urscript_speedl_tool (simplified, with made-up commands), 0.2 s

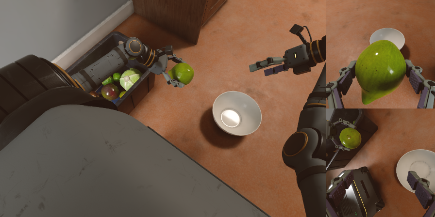R 333 495 362, -60 78 16, 79 56 25, 106. L 80 583 411, 83 55 -8, -13 5 -99, 91. Camera 911, 0 91 40, 100 0 0

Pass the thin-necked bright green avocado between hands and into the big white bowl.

right: speedl(in_tool([0.002, 0.001, 0.004, 0.05, 0.00, -0.07]), a=5)
right: rq_move(0)
left: speedl(in_tool([0.142, 0.010, 0.196, 0.16, 0.19, 0.47]), a=5)
left: rq_move(46)
